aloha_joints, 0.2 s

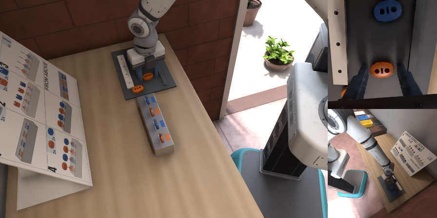R joints 103 49 95 -6 32 42, -84 -576 23, -7 -6 -100, -64 76 0, 46. Torso joints 501. Base. Camera 542 -318 664, -60 -20 -78, -26 97 -5
[1.797, 0.862, 1.652, -0.100, 0.553, 0.727, 0.41, 0.501, 0.000, 0.000, 0.000]

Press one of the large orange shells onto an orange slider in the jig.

[1.797, 0.864, 1.651, -0.100, 0.551, 0.726, 0.41, 0.501, 0.000, 0.000, 0.000]
